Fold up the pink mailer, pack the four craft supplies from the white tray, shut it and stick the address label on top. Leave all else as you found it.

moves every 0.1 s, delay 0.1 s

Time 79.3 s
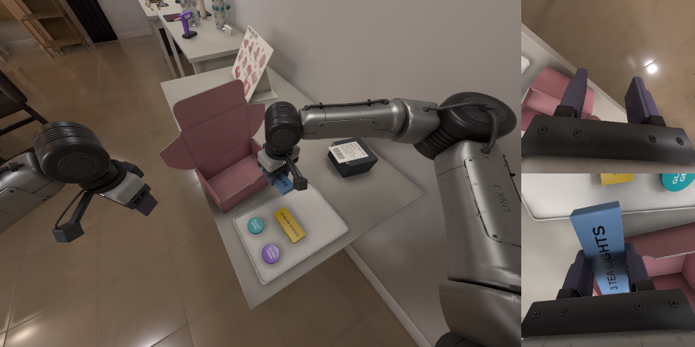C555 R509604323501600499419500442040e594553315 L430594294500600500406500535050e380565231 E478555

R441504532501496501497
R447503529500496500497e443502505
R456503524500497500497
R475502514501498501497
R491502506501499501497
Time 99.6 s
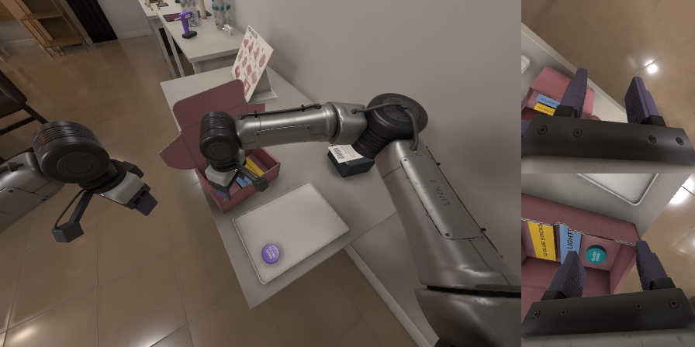C555 R483603310500600501464501407069e564557319 L430594294500600500406500535050e380565231 E478555

R537504443500461499500
R537505443499461499500
R536511447499463500500
R532520453499467500500
R520533469499478500500
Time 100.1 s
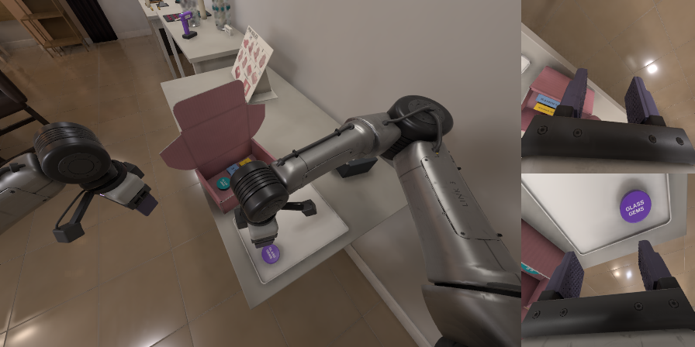C555 R503606282500600501531501405070e575558319 L430595294500600500406500535050e380565231 E478555

R508539485499490499500
R502528496
R500511499
hold
hold
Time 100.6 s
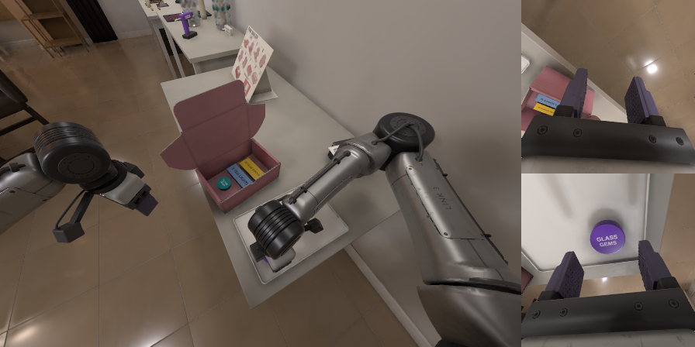C555 R508619273500600500550500413070e575567320 L430595294500600500406500535050e380565231 E478555

R501512501e501504500
R502523501
R503526501
R502521501500500500495
R501512501
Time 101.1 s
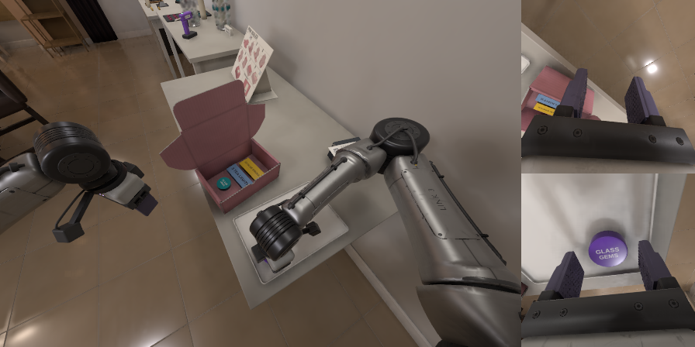C555 R509626274500600500549500413070e576571320 L430594294500600500406500535050e380565231 E478555

hold
hold
hold
R500500500500500500495
hold
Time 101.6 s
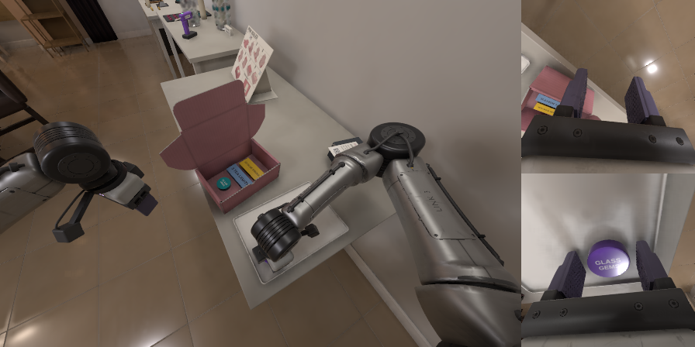C555 R509629274500600500549500413065e576573320 L430594294500600500406500535050e380565231 E478555

R500500500500500500495
hold
R500500500500500500495
hold
R500500500500500500495
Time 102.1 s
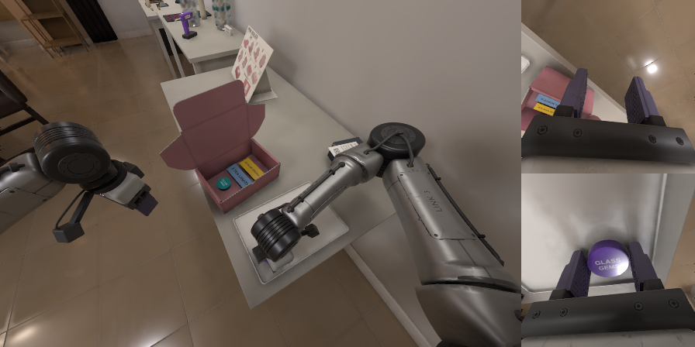C555 R509629274500600500549500413050e576573320 L430594294500600500406500535050e380565231 E478555

hold
hold
R500496500500500500495
R500480500
R500461500
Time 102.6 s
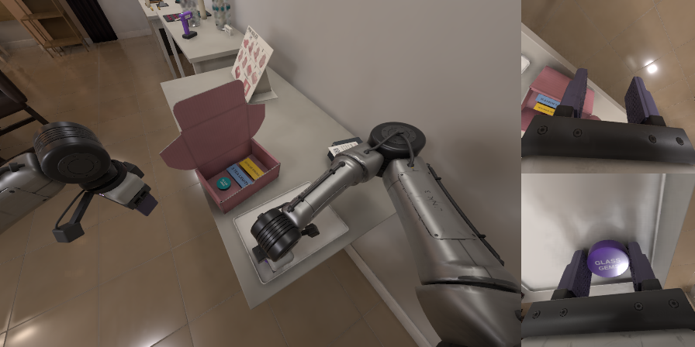C555 R509628274500600500549500413048e576573320 L430594294500600500406500535050e380565231 E478555

R498447503500502500500
R495444508500506500500
R486457522500518500500
R476476536500531500500e496481498
R469492545500539500500
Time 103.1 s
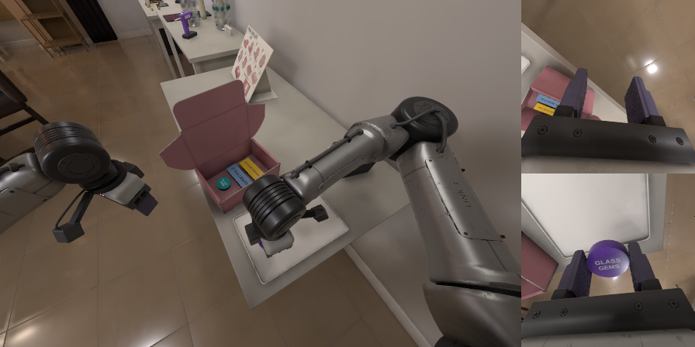C555 R505605280500600500534500406048e577558319 L430595294500600500406500535050e380565231 E478555

R467499548500541500500
R468503548500541500500
R468504548501541500500
R468504548501541500500
R469504547501540501500
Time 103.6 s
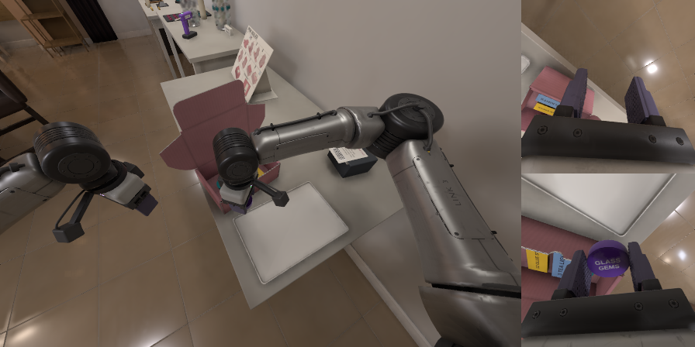C555 R488604304501600499463500407048e570556319 L430594294500600500406500535050e380565231 E478555

R472503542501535501500e476498499
R477503535501529500500
R486502521501518500500
hold
hold
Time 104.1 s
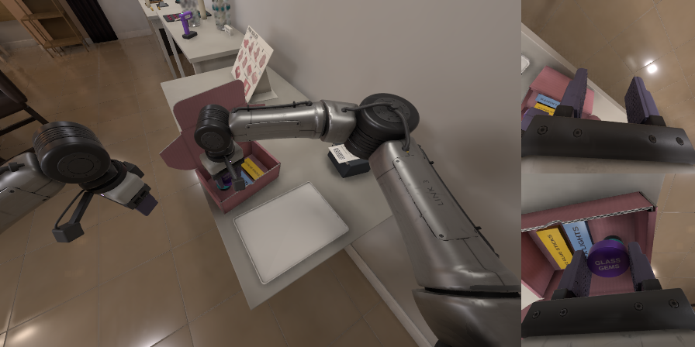C555 R477605320500600500423500436048e559556319 L430594294500600500406500535050e380565231 E478555

hold
hold
hold
R500518500
R500536500
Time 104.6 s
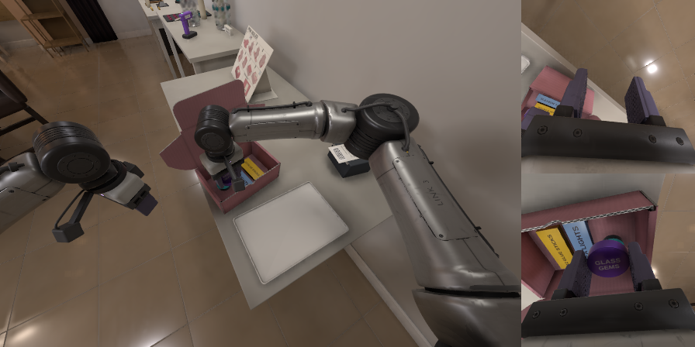C555 R477605320500600500423500436048e559556319 L430594294500600500406500535050e380565231 E478555

R500547500
R500544500
R500537500
R500529500500500500510e498513500
R500516500500500500507
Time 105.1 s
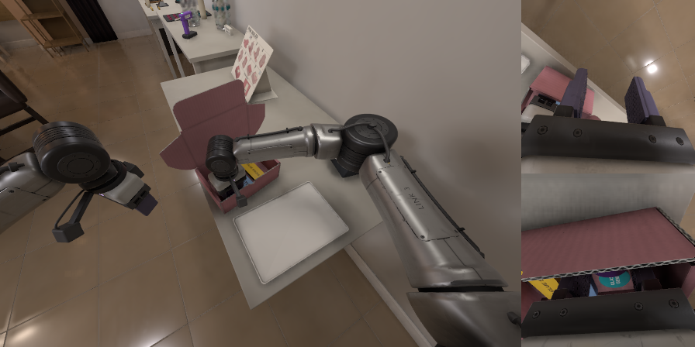C555 R477627320500600500423500436048e558568320 L430594294500600500406500535050e380565231 E478555

hold
R500500500
hold
hold
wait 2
R500478500 L497492521500514500500
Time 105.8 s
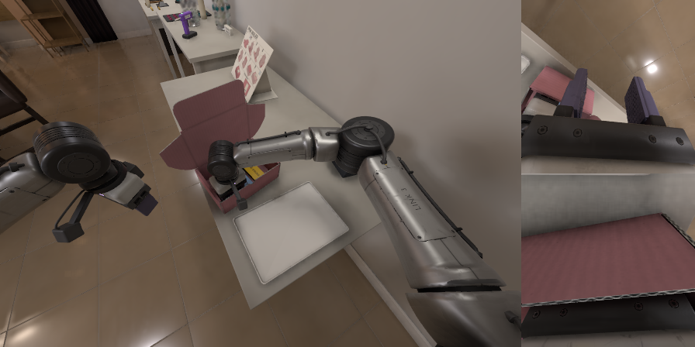C555 R477630320500600500423500436055e558570320 L430594294500600500406500535050e380565231 E478555

R500454500 L494485541499529500500
R500437502 L493481552499536499500e525488532
R502436505500498500500 L494483549499534499500e526479529
R512451515500488500500 L496488530500522500500e517482517
R524471529499476500500 L498496511e507491506
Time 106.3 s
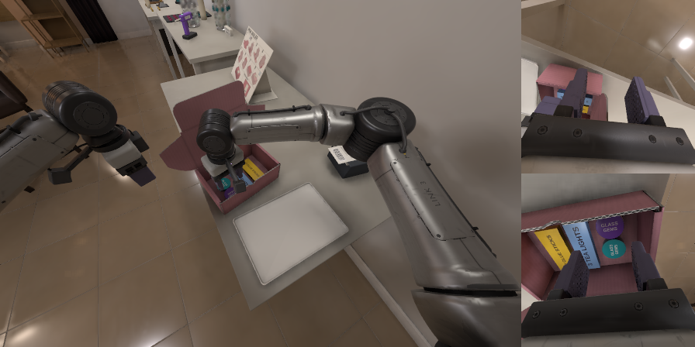C554 R478604321500600500425500434055e559558319 L427587314501600498433502575050e389560242 E478555

R534480541499467500500
R538479547500463500500
R540477549500461500500e526492498
R539477550500460500500
R539477549500460500500
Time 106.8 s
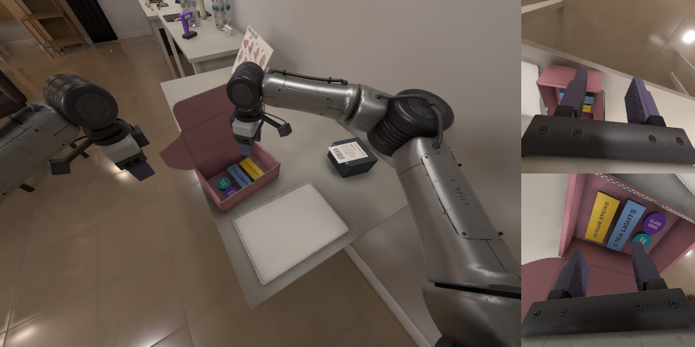C555 R496592344500600499477499403055e572554319 L427587315501600499436501577050e391558244 E478555

R539477549500460499500
R539477549500460499500
R538477548500461500500
R535479544500464500500e494490499
R530483537500469500500e490489499
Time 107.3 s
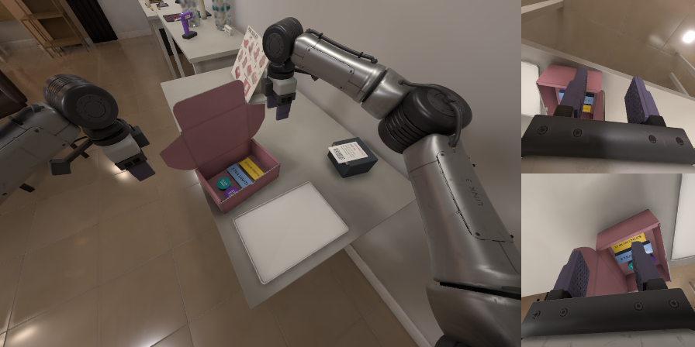C555 R515580369500600498545498411055e576552318 L427587315501600499436501577050e391558244 E478555

R517490523501481500500
R506497509
R499500501501499499500
hold
hold
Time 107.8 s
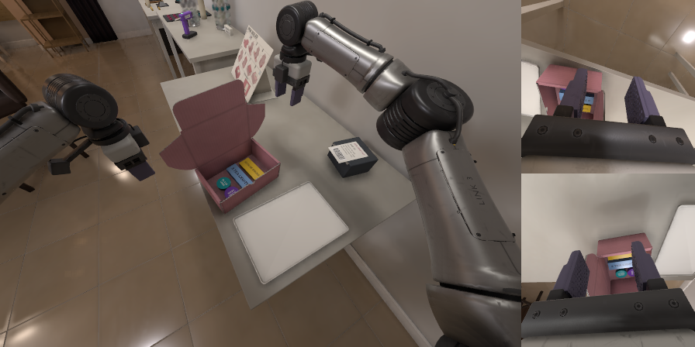C555 R522577377501600499564498423055e574549318 L427587315501600499436501577050e391557244 E478555

R486510509500497500490 L515500512500500500495
R472521516500495500500 L529501523
R460527513500494500500 L535502528
R459523504500495500500 L528501524
R462516491500496500500 L518501514
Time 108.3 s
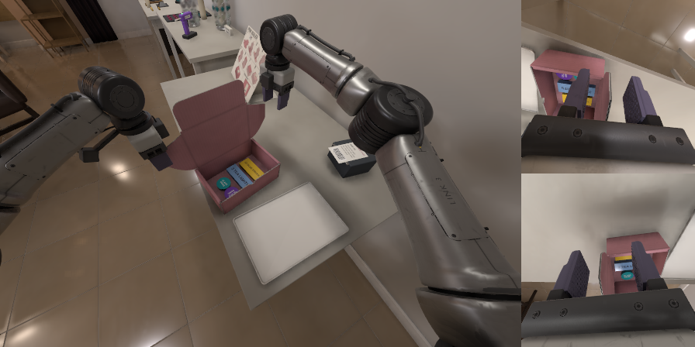C554 R510584382501600498569498427052e561552318 L437587323501600498436502577045e399557251 E478555

R471508483500498500460 L507501504500500500460
R485502487501500500460 L500500500501500500460
R495501495500500500463 L500500500501500500464
R500500500
L500500500
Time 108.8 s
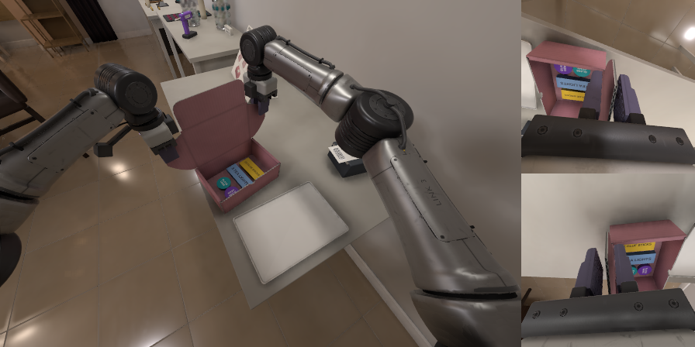C555 R500587377501600499571498429010e554554318 L440587326501600499436501577009e403557255 E478555

hold
hold
hold
R501500499500502500500 L500500499500498500500
R504500496500513500500 L504500496500488500500e498498498
R507500491500524500500 L508500493499477500500e499496499
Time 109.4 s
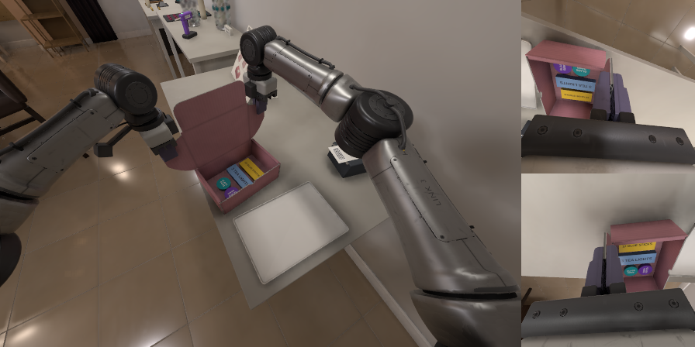C555 R500587377501600499570498428002e554554318 L440587326501600499435501576002e403557255 E478555

R508500487500533499500e523496501 L512500491499468500500e499496497
R507500484500539499500 L514500491500463500500
R505500481501543500500 L517500492500460501500
R504500478501545501500 L520500493501458501500
R501501477502546502500e524498499 L522501495502457502500
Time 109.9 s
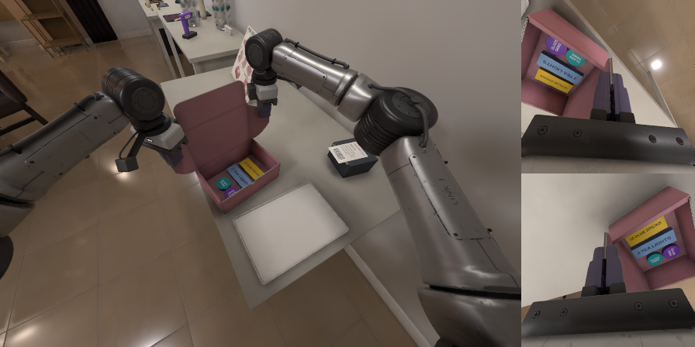C555 R504587370500600500518500402002e566553319 L446587322500600499405500530002e403556254 E478555

R499501477502546503500e521498499 L522502498503456502500
R496502478503545505500e519499499 L522503501505457502500
R494503479503544506500e518499498 L521504502507459502500
R493504481504540508500 L519505502508463503500
R495505484505534509500 L517506502510468503500
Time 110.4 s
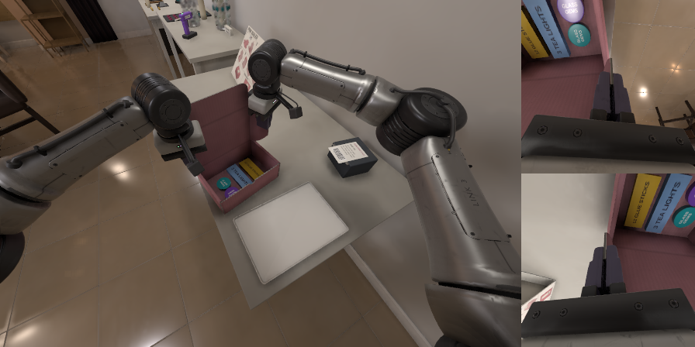C555 R503589358495600506442502419002e577553318 L457589321495600506410498456002e407554257 E478555

R501510486510521513500 L515510496514480508500e505494502
R508515487516508516500 L513515490518492513500e500491498
R512519487520501517500 L511520486521499517500
R512521487521501517500 L510522487522500518500
R509522490521501517500 L508522489521500517500
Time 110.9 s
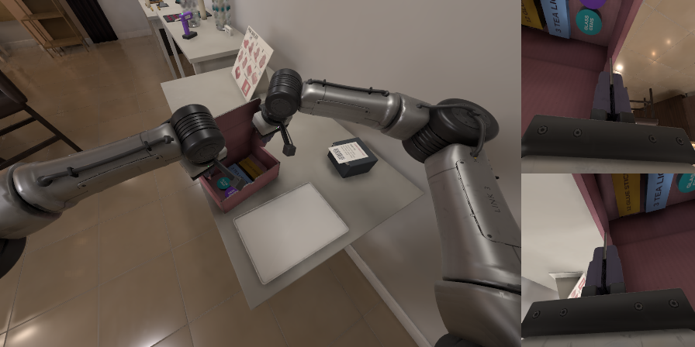C555 R504595351475592531419498441002e594558316 L465595318475592530427502431002e409551258 E478555

R507521493519500515500 L506521492519499515500
R505517495515500513500 L504518494516499513500
R503513497512500510500e517514493 L503514496513500510500
R502508499506500505500 L501508498507500506500
hold
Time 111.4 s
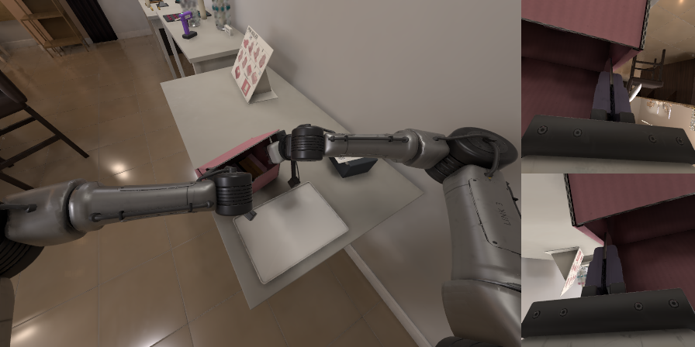C555 R507604347453568556420495440002e610569310 L468604314454569556426505433002e415552262 E478555

R500500501
hold
R500500500500501500500 L500501500501499500520
hold
L500501500501500500500
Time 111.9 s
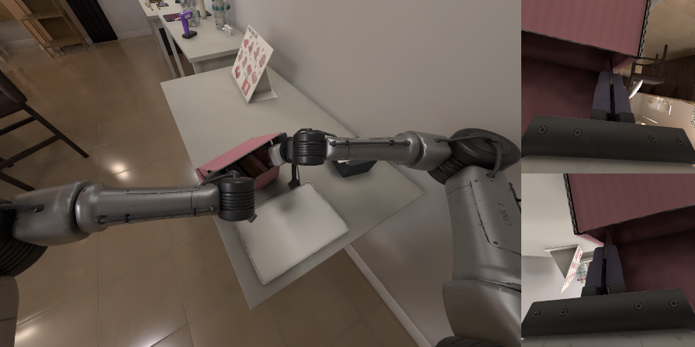C555 R507604347452567557421495439002e610569310 L468604314453568556426505433002e415553262 E478555

hold
hold
hold
L500499500
L501498498e501495500
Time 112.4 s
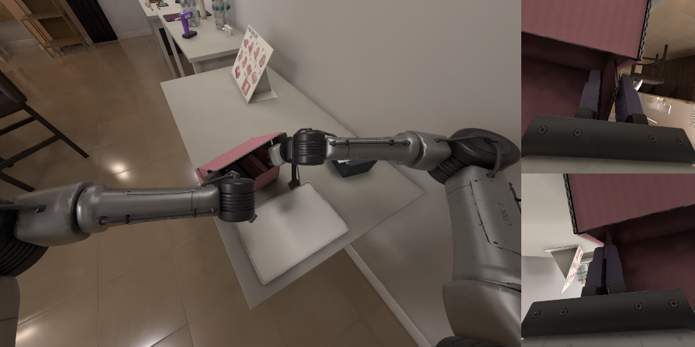C555 R507604347453567557420495440002e610569310 L468605314453567557426505433022e415553262 E478555

L503495496
L509487489
L514480483
L516476481e513472499
L511479481e515459495
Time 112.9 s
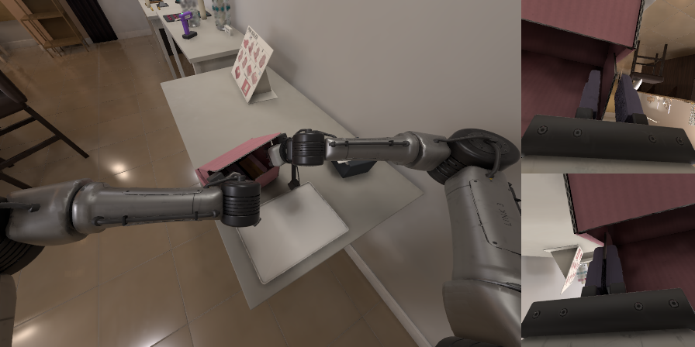C555 R507605347453567557420495440002e610569310 L472600310453567557426505433022e417550262 E478555

L491487478e498462486
L468496475499500500500e473480478
R499500500 L450502479496506501500e452494468
R499500500500500501500 L445505490492513501500e442507461
L451510511485523502500e444514460
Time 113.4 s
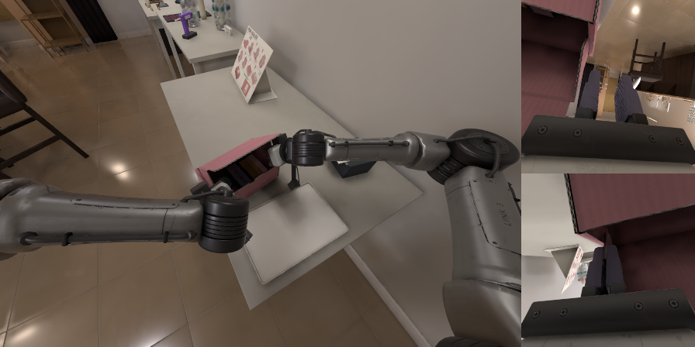C555 R507605347453567557420495440002e610569310 L463595299454568557424504435022e410536253 E478555

L460514529480531503478e458515467
L465514538479535503500e472511475
L467513538480535503500e484504484
L469512536481533502500e493503493
L470511534482531502500e499507502
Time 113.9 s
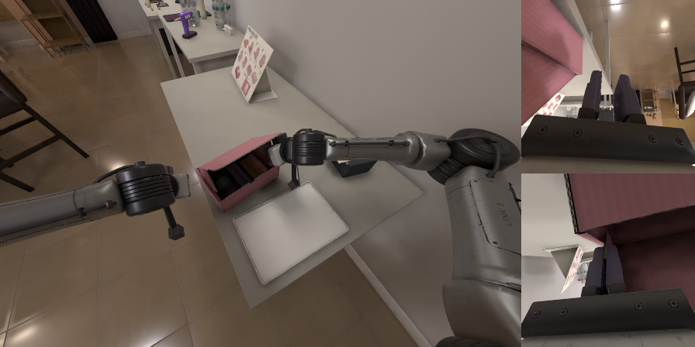C555 R507605347453567557420495440002e610569310 L442601311480585549402486483014e390542238 E478555

R500500500 L476512536481532503500
L489512540481534503500
L510512543481532503500
L532511542484528503500
L548510540487523502500
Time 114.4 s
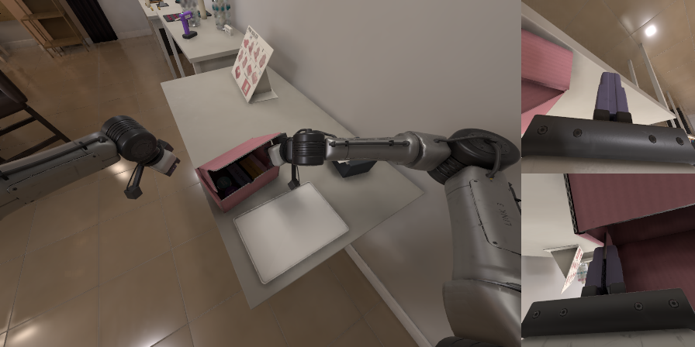C555 R507605347453567557420495440002e610569310 L433607331498597524410488543000e397549248 E478555

L551509538488520502500e570518545
L550509534489519502500e576519540
L547513528492515502500e574522532
L544518522494512502500e572526523
L537520514e558523515
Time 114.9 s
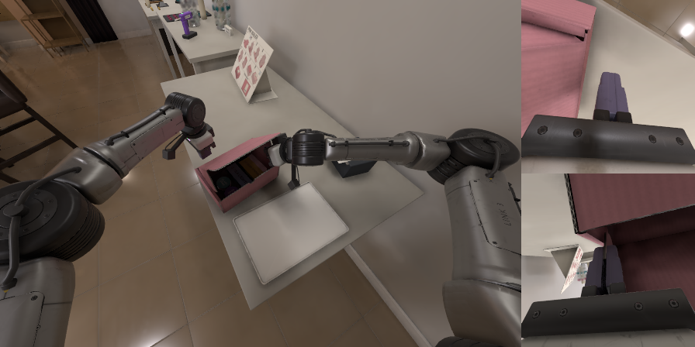C555 R507605347453567557420495440002e610569310 L456613350501600503431498573000e432559270 E478555

L529519507499503501500e539518508
L516512502e519509504
R499499500500500500520 L506504500
hold
R499500500
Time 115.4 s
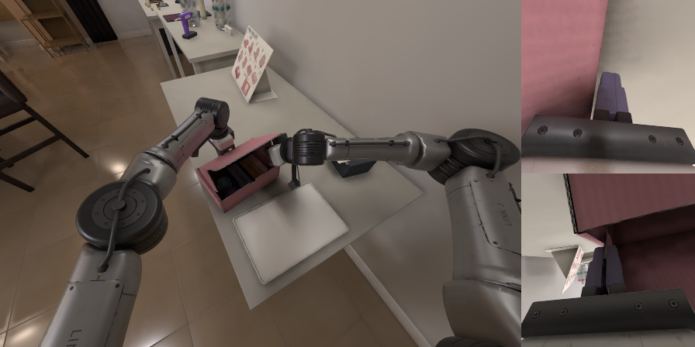C555 R508605347453567557420495440002e610569310 L468619354500600500436500577000e449567274 E478555

hold
hold
hold
hold
hold
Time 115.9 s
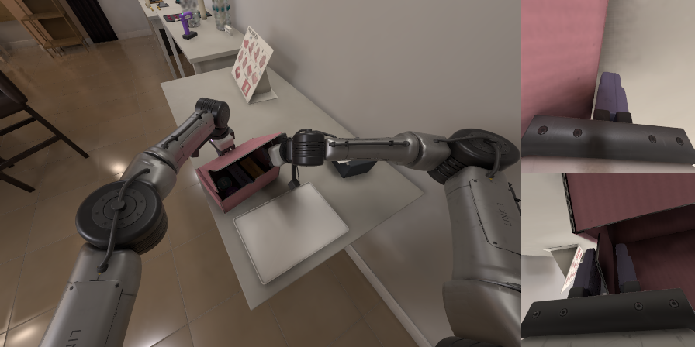C555 R507605347453567557420495440022e610569310 L468619354501600500436500577000e449567274 E478555

R502498497
R511485486
R521471474
R530461464
R531458460499500500478
R519454460497499498500
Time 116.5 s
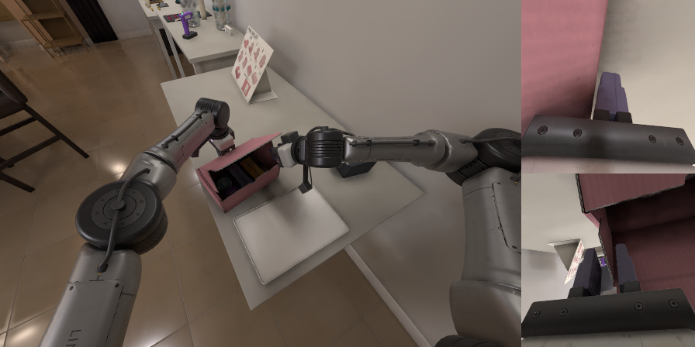C555 R515595338453567558420495440022e618566306 L468619354501600500436500577000e449567274 E478555

R501454462495498495500
R475458468492497491500e463463518
R456463476490497489500e441457526
R451468482490497488500
R459475485492498490500
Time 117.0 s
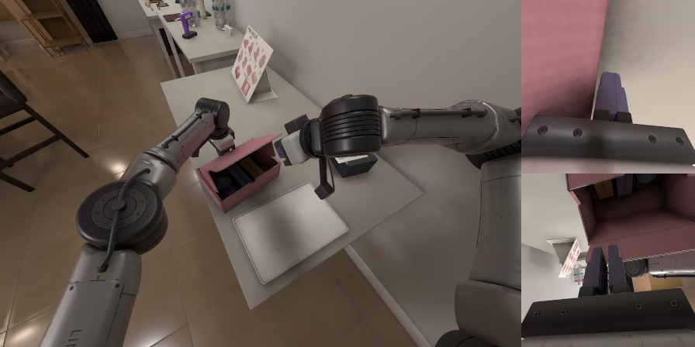C555 R511573321459577549422498438002e610550308 L468619354501600500436500577000e449567274 E478555

R476485489 L501502499
R492495495498499498500
hold
R501500500
R499502501
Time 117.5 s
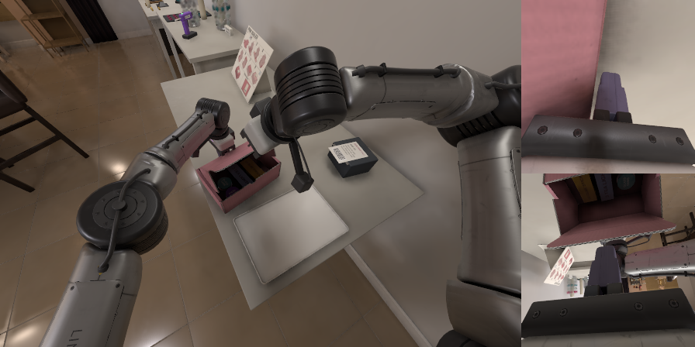C555 R500566316466584542423500436000e594542312 L468619354500600500436500577000e449567274 E478555

R494515507497500498500
R491527512494500496500
R495528507500500500500
R503523497508500506500
R507522491511500508500
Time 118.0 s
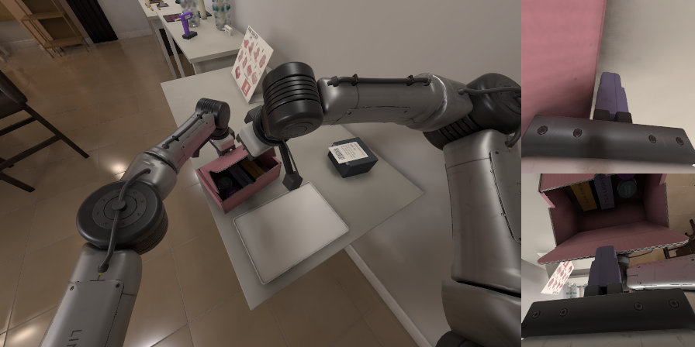C554 R497574320467586539423500436000e592546314 L468619354500600500436500577000e449567274 E478555

R506524492510500508500e514515499
R503524496510500509500e512517499
R501526498511500509500e509520500
R500528501511500509500
R498527503510500509500
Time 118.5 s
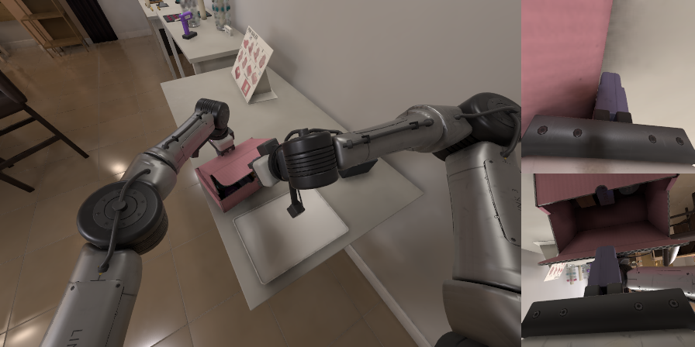C555 R500584316456572554423500436000e599554313 L467620354500600501436499577000e449567274 E478555

R496525505508500507500
R494523506507500506500
R493521508506500504500
R492518510504500503500
R491516512501501501500
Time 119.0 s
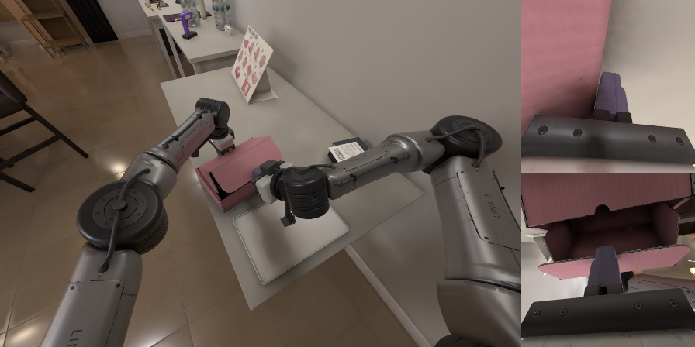C555 R498597318448558562423500436000e600566314 L468619354500600500436500577000e449567274 E478555

R491514512497501499500e492503504
R493509509492500494500e490491503 Le499499500
R496504505488500490500
R497503504485500487500
R497502504484500486500 L502503500
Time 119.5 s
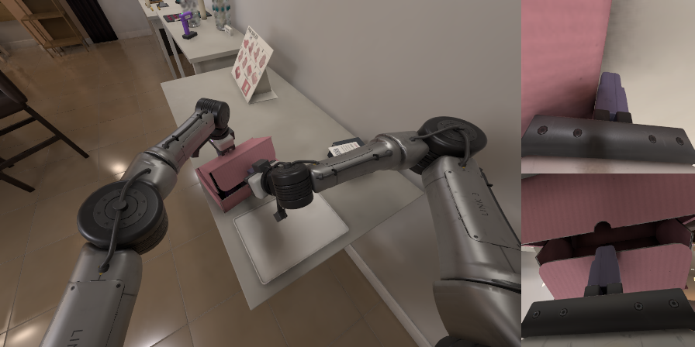C555 R495603322453567557423500436000e596566316 L468619354500600500436500577000e449566274 E478555

R499503501483500486500 L502507499
R501504498483500487500 L502512499
R503507496485500488500 L502514498
R504509495488500490500 L502512498
R504511494492500494500 L502511498
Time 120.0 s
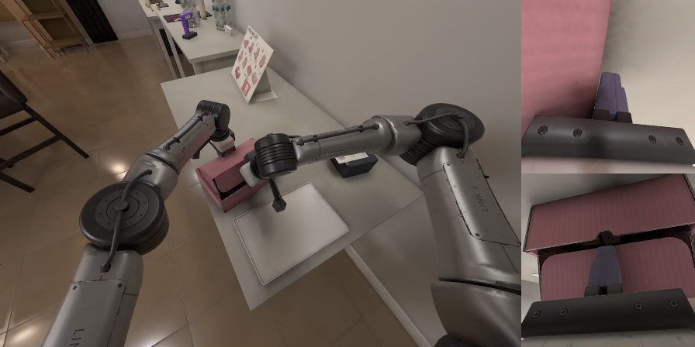C554 R494605323471589535423500436000e589560317 L468621354501600500436500577000e449568274 E478555

R504511494e499500500 L502511498
R503508496e502501500
Re502501500
hold
hold
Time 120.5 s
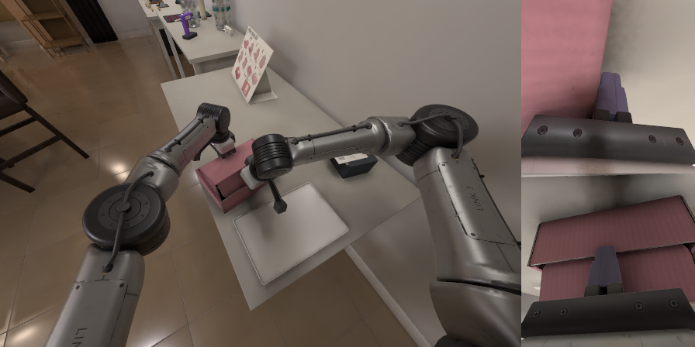C554 R496609321476593528423500436000e588561317 L468623354501600500436501577000e450569274 E478555

L502507498
R501498498 L502508498
R505487493498500498500 L502509498
R508475489496500496500 L502510498
R504467494496500497500
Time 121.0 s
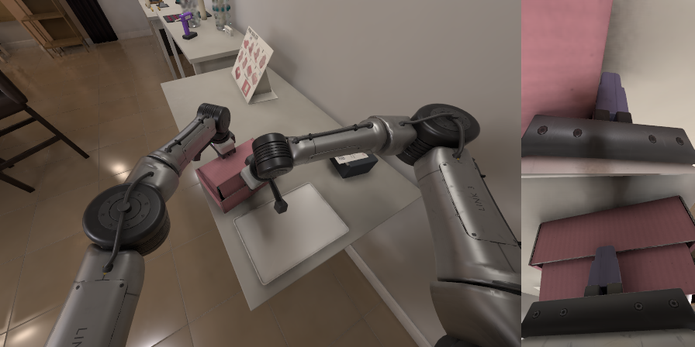C554 R497607320477593528423500436000e588560317 L468623354501600500436500577000e450569274 E478555

R497470502497500498500 L502510498
R489485513
R485504517e485499503 L502510498
R489523513
R496532504
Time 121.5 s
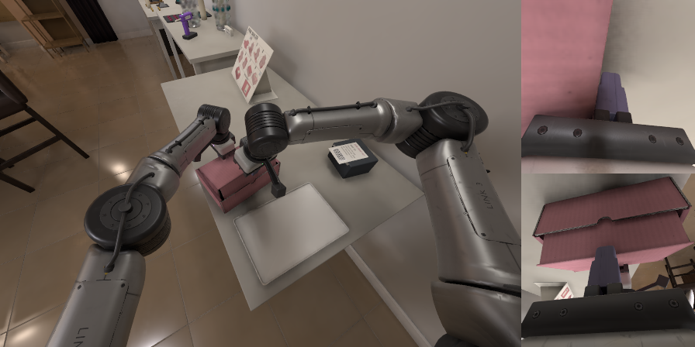C554 R494597324480595523423500436000e585555317 L468624354501600500436501577000e450569274 E478555

R501533500
R500528500
R500516500
R500506500
hold
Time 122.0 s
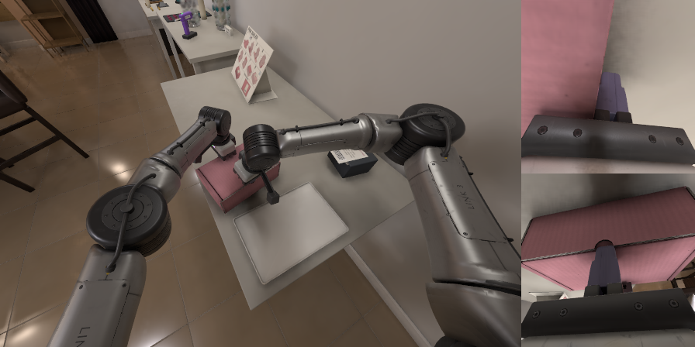C555 R492610325480595523423500436000e583561319 L468626354500600500436500577000e449570274 E478555

hold
R500492500
R502482501500500500530 L501499499
R511475509 L497484498
R520476518502500499500 L492467497
R517484526508497492500e504485497 L488453496
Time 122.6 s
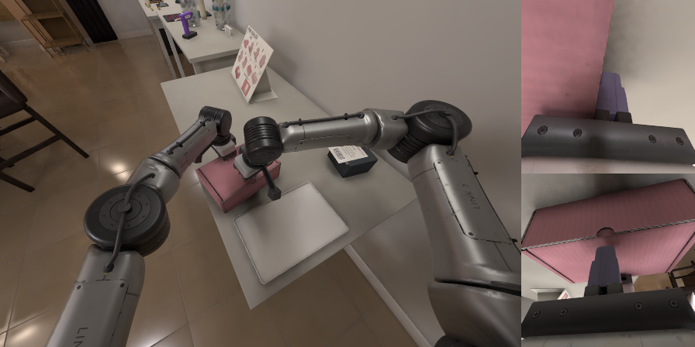C555 R494604326480595523423500436000e585559318 L468624353500600500436500577000e448569274 E478555

R507492529515494483500e485480500 L486451493500499500500
R499496533521492476500 L479464483499496500500
R498496536524491473500 L470481470499492500500e445476482
R498494538525491472500 L464491460500490500500e435475474
R499493538526490472500 L461491454500488500500
